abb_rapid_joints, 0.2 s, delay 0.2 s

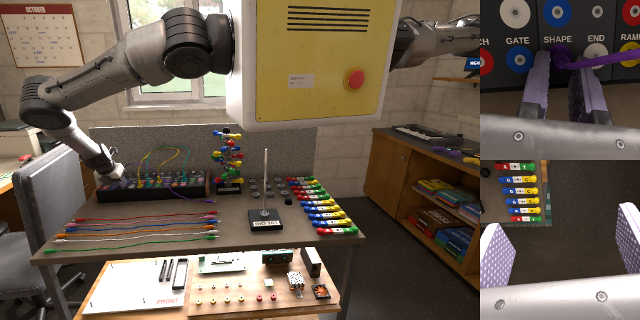R joints 124 84 -112 125 99 -98 40, 366 -420 471, 0 0 -100, 0 -100 0, 94. L joints 51 66 -93 72 109 -21 -32, 503 525 81, 46 -20 -87, -36 -93 3, 20. Torso joints 509. Camera -514 268 528, 91 -23 -36, -25 -97 -1
T_ROB_R: MoveAbsJ [124.2,84.3,-112.1,124.6,99.5,-98.0,40.2], vmax, fine, tool0;
T_ROB_R: g_MoveTo 94.0;
T_ROB_L: MoveAbsJ [50.5,65.6,-92.8,71.6,108.7,-20.6,-31.9], vmax, fine, tool0;
T_ROB_L: g_MoveTo 20.5;
Set_torso [508.7];

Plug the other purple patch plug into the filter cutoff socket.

T_ROB_R: MoveAbsJ [124.2,84.4,-112.1,124.5,99.4,-98.1,40.1], vmax, fine, tool0;
T_ROB_L: MoveAbsJ [58.0,72.3,-94.3,81.1,101.3,-28.2,-18.3], vmax, fine, tool0;
T_ROB_L: g_MoveTo 45.5;
